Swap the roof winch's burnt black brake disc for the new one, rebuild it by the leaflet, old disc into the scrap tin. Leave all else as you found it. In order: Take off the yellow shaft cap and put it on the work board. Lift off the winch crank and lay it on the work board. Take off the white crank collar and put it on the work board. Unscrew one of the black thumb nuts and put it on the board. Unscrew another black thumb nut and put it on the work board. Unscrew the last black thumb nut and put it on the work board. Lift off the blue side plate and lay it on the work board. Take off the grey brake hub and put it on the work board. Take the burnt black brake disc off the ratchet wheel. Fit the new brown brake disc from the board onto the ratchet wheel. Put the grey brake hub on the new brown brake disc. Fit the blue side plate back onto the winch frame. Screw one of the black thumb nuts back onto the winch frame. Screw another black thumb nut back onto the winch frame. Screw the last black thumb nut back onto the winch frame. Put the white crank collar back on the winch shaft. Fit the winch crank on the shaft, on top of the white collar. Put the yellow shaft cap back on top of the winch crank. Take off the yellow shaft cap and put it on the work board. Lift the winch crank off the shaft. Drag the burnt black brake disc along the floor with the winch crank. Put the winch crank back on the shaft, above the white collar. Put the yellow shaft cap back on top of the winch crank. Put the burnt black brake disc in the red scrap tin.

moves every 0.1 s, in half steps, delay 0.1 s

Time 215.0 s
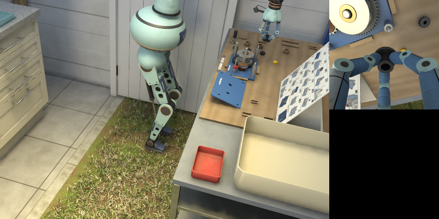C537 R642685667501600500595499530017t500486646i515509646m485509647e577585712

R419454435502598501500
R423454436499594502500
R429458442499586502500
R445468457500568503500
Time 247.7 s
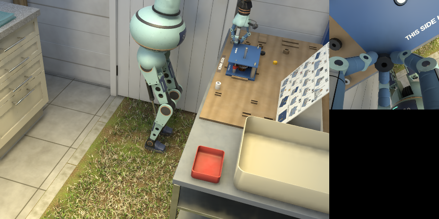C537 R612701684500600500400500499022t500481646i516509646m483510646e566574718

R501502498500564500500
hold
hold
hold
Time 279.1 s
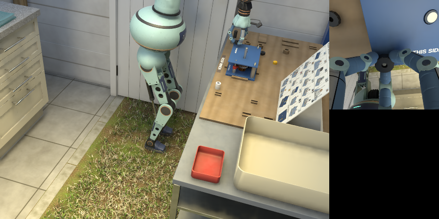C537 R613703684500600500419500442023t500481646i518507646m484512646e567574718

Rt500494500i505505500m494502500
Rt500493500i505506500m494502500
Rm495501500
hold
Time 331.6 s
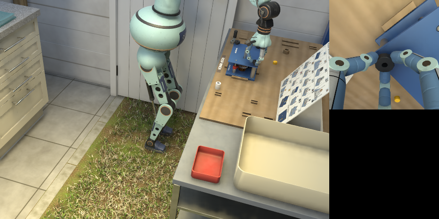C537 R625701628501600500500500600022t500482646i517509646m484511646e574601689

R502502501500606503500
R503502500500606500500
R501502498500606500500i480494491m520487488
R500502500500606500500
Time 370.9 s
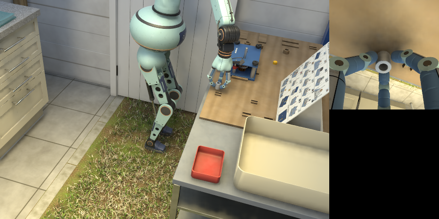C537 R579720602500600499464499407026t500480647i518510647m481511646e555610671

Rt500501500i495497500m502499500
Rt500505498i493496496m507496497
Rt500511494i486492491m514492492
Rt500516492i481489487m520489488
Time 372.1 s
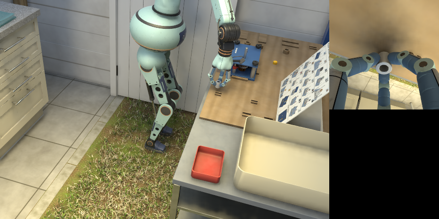C537 R579717602500600499464499407017t500485646i513507646m484509646e555609671

R510418513500484500500
R527420534502478501500
R547430554502474501500
R558440568500474500500
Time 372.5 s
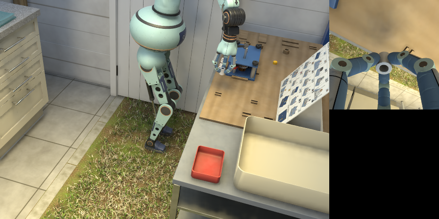C537 R583701607500600499477499403017t500485646i513507646m484509646e554599677

R562448573501474498500i482492490
R562450573503474500500
R563450572502474501500
R564450575502474501500
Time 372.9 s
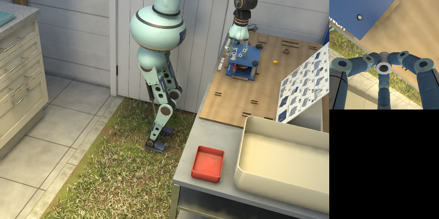C537 R595690621500600499494499400017t500485646i513507646m484509646e559588690

R562450573503474500500
R560450569501474498500
R555456563500476500500
R544466552502482501500
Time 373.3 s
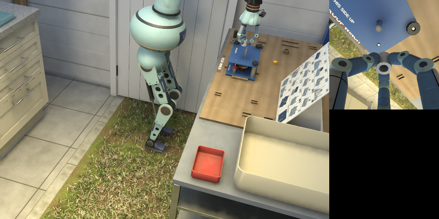C537 R610678639500600499516499401017t500485646i513507646m484509646e562580701

R528478532503488500500
R515488514
hold
R500500500
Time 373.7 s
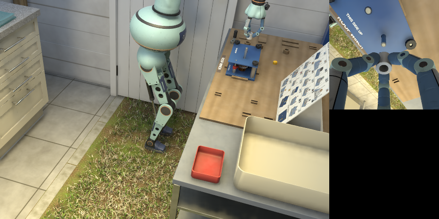C537 R616674645500600500524500403017t500485646i513507646m484509646e563578706

hold
R500504500
R499520502
R499538502
R502546501
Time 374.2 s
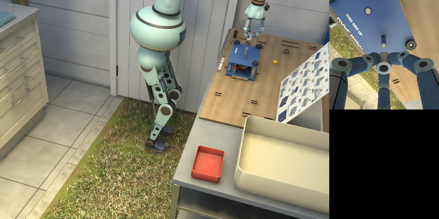C537 R616676645500600500523500403017t500485646i513507646m484509646e563578705

R500548503
R500538503
R500524500
R500516500
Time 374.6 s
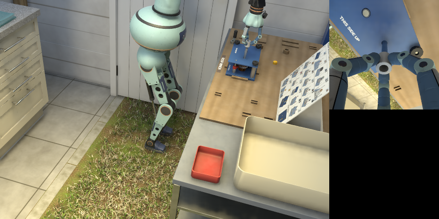C537 R616685646500600500523500403017t500485646i513507646m484509646e565581703

R500512500
hold
R500502500
hold
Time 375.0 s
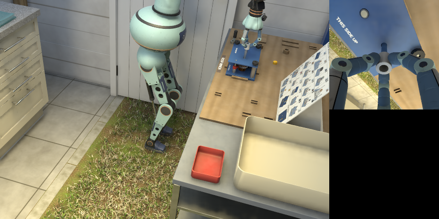C537 R616688646500600500523500403017t500485646i513507646m484509646e566582702

hold
R500518500
R500536500
R500546500
R500546500
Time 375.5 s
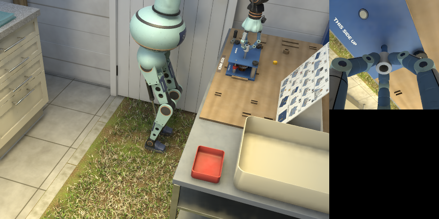C537 R616691646500600500523500403017t500485646i513507646m484509646e567584701

R500540500
R500528500
hold
R499504502
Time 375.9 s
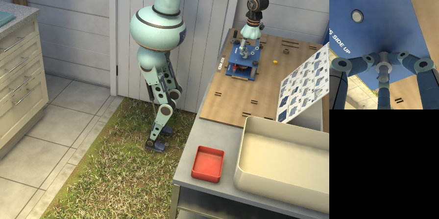C537 R616700645500600500523500403017t500485646i513507646m484509646e569587699

hold
R500500500
Rt499510495i487494493m514491492
Rt500504499i495498498m505497498
Rt500499500i501501500m499501500
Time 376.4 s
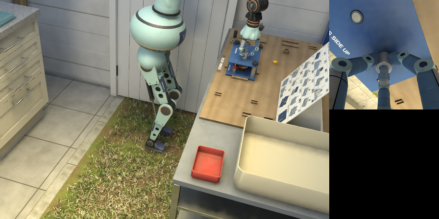C537 R616701646500600500523500403017t500485646i513507646m484509646e569587699

Rt500497500i503501500m498502500
Rt500495500i504502500m496502500
Rt500488500i510506500m491505500
Rt500490500m493504500
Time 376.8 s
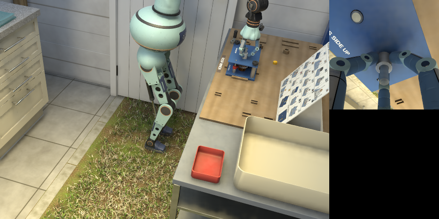C537 R616701646500600500523500403023t500481646i516509646m481511646e569587699

Rt500494500i506504500m496502500
hold
hold
Rm501500500
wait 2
R500478500t500499500i501500500m499500500
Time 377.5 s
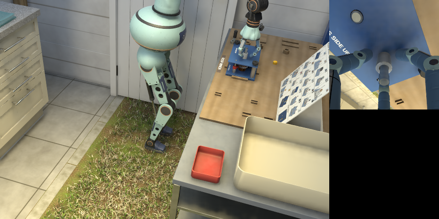C537 R616701646500600500523500403040t500472647i524514646m476514646e569587699

R500454500
R500440500
R501438506500502500500
R501448531499516502500
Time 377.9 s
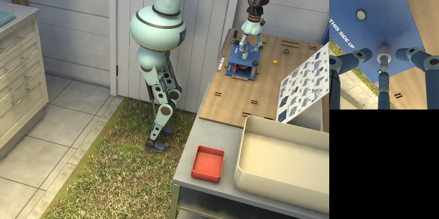C537 R616693646500600500523500403041t500471647i525514647m475514646e567584701

R502462562499532502500
R503490591500546500500
R502512608500554500500
R503526614502558501500
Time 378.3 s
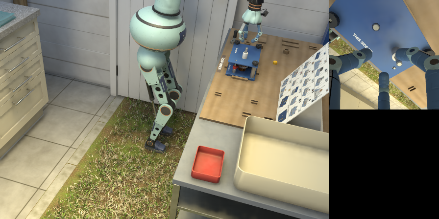C537 R616685658500600499502499400042t500471647i525514647m475514646e564576710

R503528614502560501500
R503528614502560501500
R503528614500560500500
R503532611500560500500
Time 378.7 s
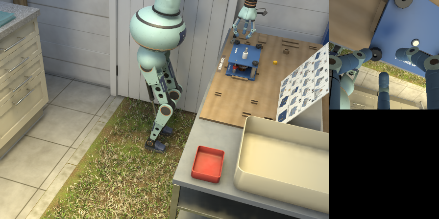C537 R617691683499600499459499409042t500471647i525514647m475514646e563571721

R503534611501558498500
R502536608501558498500
R502538608500560500500
R503542604500560500500
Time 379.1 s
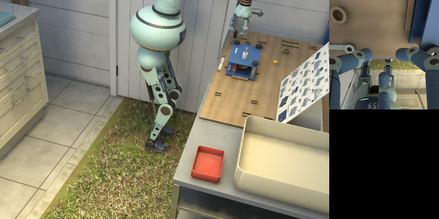C537 R617697704500600499428499431042t500471647i525514647m475514646e565570730

R503544594501556498500
R501544564503542500500
R500538536503530500500
R502522514
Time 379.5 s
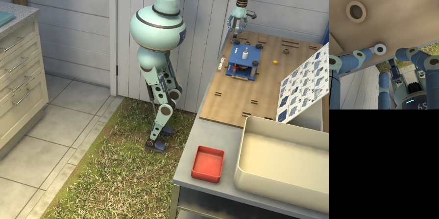C537 R618708726499600499405499469042t500471647i525514647m475514646e571572736

R500506503
R500500500500500500500
hold
hold
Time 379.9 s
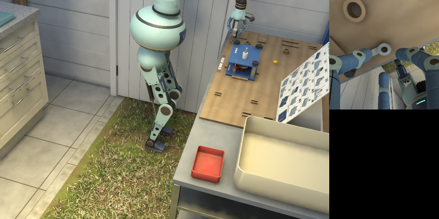C537 R618710728500600500403500476042t500471647i525514647m475514646e573574736

R498518499500502500500
R498534499500504500500
R501544498500506500500
R501546498
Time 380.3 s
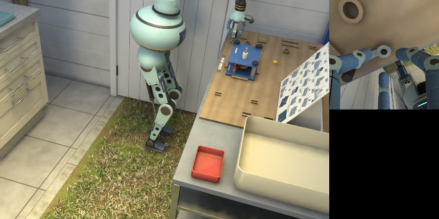C537 R617713728499600500403499477042t500471647i525514647m475514646e576576736

R500536500501502498500
R500522500
R498512499
hold
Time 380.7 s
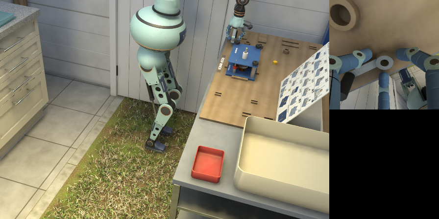C537 R618722728500600501402500479042t500471647i525514647m475514646e582580734

R500500500
hold
Rt500505500i496498500m504498500
hold
Rt500505500i496498500m504498500
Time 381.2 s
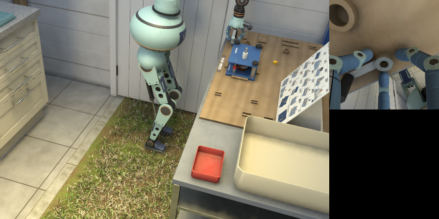C537 R618722728500600501402500479038t500473647i523513647m476513646e582581734

Rt500505500i496498500m504498500
Rt500505500i496498500m504498500
Rt500505500i496498500m504498500
Rt500505500i496498500m504498500
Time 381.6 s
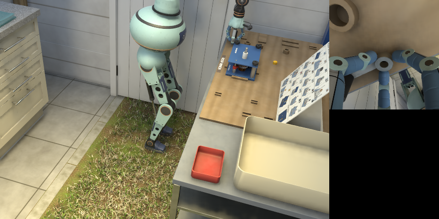C537 R618722728500600501402500479027t500480647i519511647m481511646e582581734

Rt500501500i496497500m504498500
Rt500504498i496497498m504498498
Rt500511495i487492493m513492493
Rt500518491i479488487m521488487
Rt500519490i477487485m523487485
hold
Rm523486486
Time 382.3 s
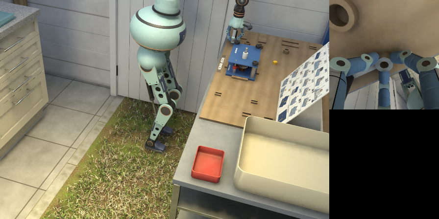C537 R618722728500600501402500479021t500483646i516509646m483510646e582581734

Ri478489486
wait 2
R500476500
R500448497500498500500
R500422487500480500500
R499408469500462500500
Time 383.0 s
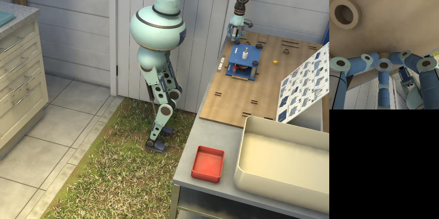C537 R618717728500600501402500478020t500483646i515509645m482509646e578577735

R497420435500448500500i480489488m525487485
R498440405500442500500
R499454388502440501500
R498456385500440500500
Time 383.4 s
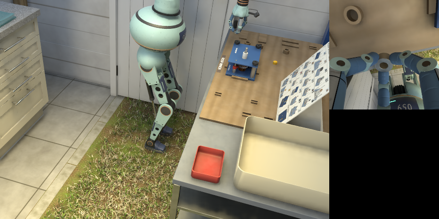C537 R617702718501600500413501451020t500483646i515509645m482509646e566570732

R497458386499440502500
R497458386499440502500
R497460384500440500500
R497462384500440500500
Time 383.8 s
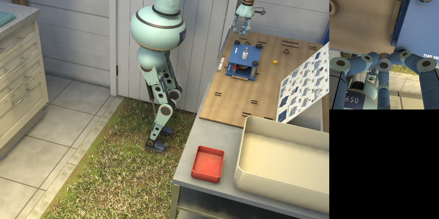C537 R617691690500600501448500415020t500483646i515509645m482509646e563570724

R497462384500438500500
R497462386500440500500
R497462386498442499500
R497466396497446500500m525487484
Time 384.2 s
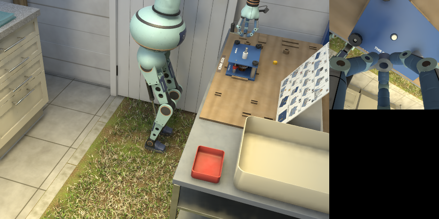C537 R616682664500600501490501400020t500483646i514509645m482509646e562574714

R498472418499458502500
R500480444500472500500
R501490473498484499500
hold
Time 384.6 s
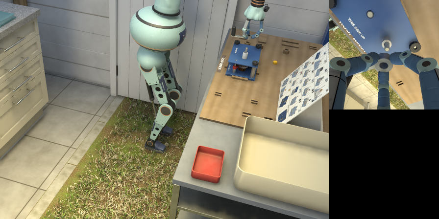C537 R615677647500600501520501402020t500483646i515509645m482509646e563578706

hold
R500500500
R500502500t499517491i481489489
R500518500
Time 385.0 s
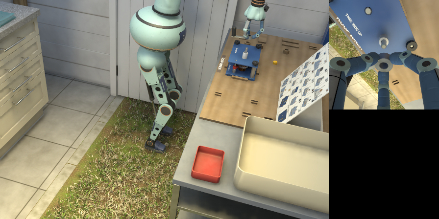C537 R616676645500600500524500403020t500483646i515509645m482509646e563578705

R499536502
R500546503
R500544503
R500536503
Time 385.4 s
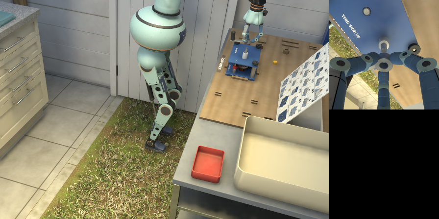C537 R615681645500600500524500403020t500483646i515509645m482509646e565580704

R500522500
R500514500t499517491m526487483
R500512500
hold
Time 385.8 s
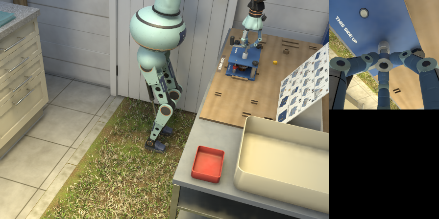C537 R616689645500600500524500403020t500483646i515509645m482509646e566582702

R500502500
hold
hold
R500512500
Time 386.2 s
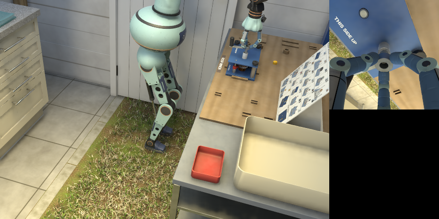C537 R616690645500600500524500403020t500483646i515509645m483510646e566583702

R500524500
R500524500
R500518500
R500510500
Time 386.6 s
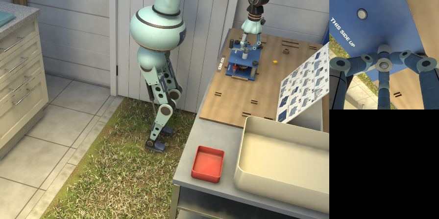C537 R616693645500600500524500403020t500483646i515509645m483510646e567584701

R500504500
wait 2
Rt499509496i490495495m514492493
Rt500501500i499500500m501500500
Rt500498500i502501500m498501500
Rt500496500i503502500m497502500
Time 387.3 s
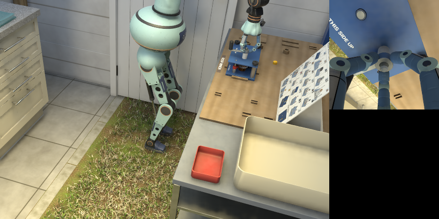C537 R616695645500600500524500403023t500482646i516510646m482510647e568585701

Rt500491500i507504500m493504500
Rt500490500i508505501m493504500
Rt500493500i506503501m496503500
Rt500498500m499501500
